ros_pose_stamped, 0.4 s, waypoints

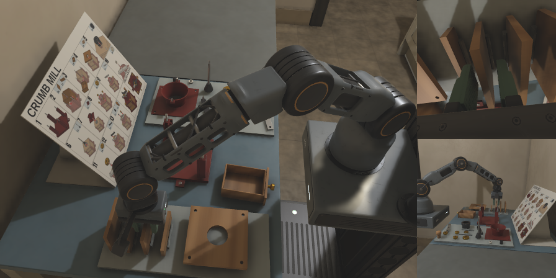R 567 287 76, 1 0 -100, 100 3 1, 28. Base. Camera 399 614 782, 7 -64 -77, -99 -12 2
pose: {position: {x: 0.5672, y: 0.2867, z: 0.0757}, orientation: {x: 0.696, y: 0.718, z: 0.003, w: 0.003}}
gripper: {position: 0.0279}
base: {forward: 0.0000, left: 0.0000, turn_left: 0.000}

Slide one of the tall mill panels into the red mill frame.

pose: {position: {x: 0.5674, y: 0.2862, z: 0.0760}, orientation: {x: 0.696, y: 0.718, z: 0.003, w: 0.003}}
gripper: {position: 0.0000}
